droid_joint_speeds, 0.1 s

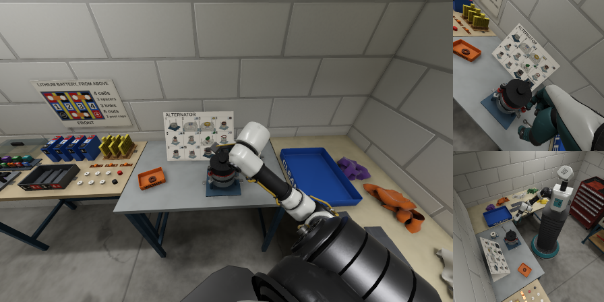R joints 6 40 137 23 -105 43, 398 -348 274, 0 0 -100, 93 -36 0, 25, tips 14 19 124, 15 75 125, 6 43 74, -10 40 66, -22 39 60. Torso joints 443. Base. Head -37 41. Camera 58 -56 733, 60 -45 -66, -60 -80 0

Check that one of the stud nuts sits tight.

[0.02, -0.07, -0.03, -0.05, -0.01, -0.06, 0.74, 0.000, 0.000, 0.000, 0.000, 0.000, 0.000, 0.000, 0.000, 0.000, 0.000, 0.000, 0.000, 0.000, 0.000, 0.000, 0.000, 0.000, 0.000, 0.00, 0.00, 0.00]
